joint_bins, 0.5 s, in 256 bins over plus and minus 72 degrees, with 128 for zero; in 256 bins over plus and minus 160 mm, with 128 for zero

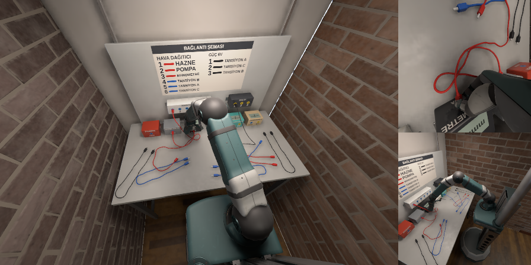R joints -15 54 85 20 -103, 681 130 48, 55 -46 -69, -16 76 -63, 0, tips 20 38 123, 16 57 127, 6 45 63. Torso joints 724. Base. Head -7 50. Camera 14 164 811, 64 -8 -77, -12 -99 0

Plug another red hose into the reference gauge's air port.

126 126 133 125 129 0 128 128 128 128 128 128 128 128 128 128 128 128 128 128 128
